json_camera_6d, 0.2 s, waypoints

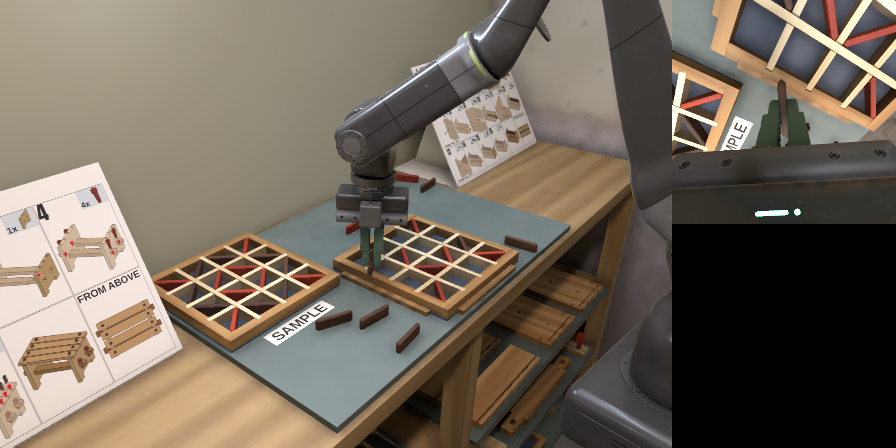R 59 55 979, 1 90 45, 99 6 -14, 7. Base. Camera 575, -1 -89 -46
{"arm": {"position": [0.059, 0.055, 0.979], "rotation": [0.148, -0.442, 0.885, 0.989, 0.057, -0.136], "gripper": 0.007}, "base": [0.000, 0.000, 0.000]}

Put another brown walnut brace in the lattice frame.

{"arm": {"position": [0.082, 0.049, 1.009], "rotation": [0.027, -0.451, 0.892, 1.000, -0.002, -0.031], "gripper": 0.000}, "base": [0.000, 0.000, 0.000]}
